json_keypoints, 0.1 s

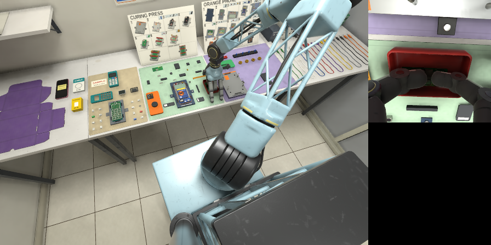R 563 -247 13, 0 0 -100, -99 13 0, 6, tips 0 -16 158, 30 111 167, 0 13 160, -30 113 167. Base. Camera -1 178 831, 42 -18 -89, -39 -92 0
{"arm": {"points": [563.5, -246.9, 133.3, 575.8, -248.9, 13.3, 550.4, -245.6, 13.4], "thumb": [0.0, -16.2, 158.2], "index": [30.3, 110.9, 167.2], "middle": [0.0, 12.7, 159.9], "ring": [-30.3, 112.7, 167.0]}, "base": [0.0, 0.0, 0.000]}

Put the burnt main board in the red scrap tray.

{"arm": {"points": [569.1, -241.8, 152.2, 584.8, -244.8, 32.1, 552.5, -239.4, 32.2], "thumb": [0.0, -20.2, 158.2], "index": [30.3, 117.9, 163.2], "middle": [0.0, 17.7, 159.9], "ring": [-30.3, 118.7, 162.0]}, "base": [-0.2, 0.0, 0.000]}
